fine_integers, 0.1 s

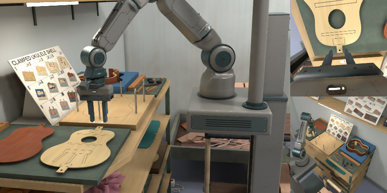R 477 311 944, -1 0 -100, 100 -1 -1, 38. Base. Camera 81 1357 1346, 20 -94 -28, -98 -20 -4
47701,31095,94403,-22255,-22099,67,3772,0,0,0

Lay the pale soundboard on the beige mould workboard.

47649,31047,94101,-22255,-22103,-19,3772,-6,-1,-4
